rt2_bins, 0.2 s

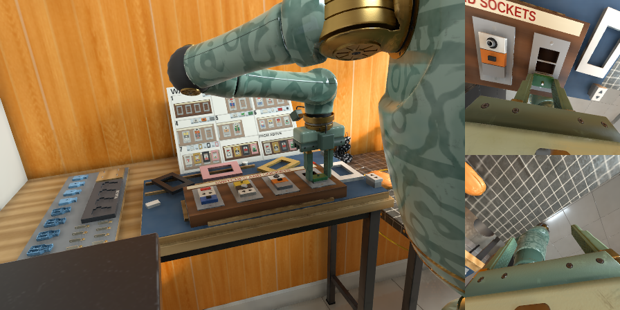R 465 -242 114, 0 0 -100, 0 -100 0, 110. L 310 253 72, 1 0 -100, 35 -94 1, 38. Base. Camera -437 348 408, 93 14 -34, 12 -99 -8

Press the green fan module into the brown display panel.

0 128 128 128 128 128 128 0 128 128 123 128 128 128 193 128 128 128
